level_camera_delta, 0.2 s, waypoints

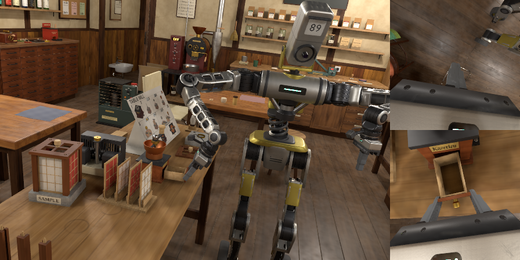R 39 626 1236, -50 87 7, 14 0 99, 67. L 690 472 1131, 0 100 0, 0 0 100, 0. Base. Camera 663, 4 33 94, 99 -11 0

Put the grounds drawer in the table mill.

R495503502500500500490 L500500500500500500501 B500500500
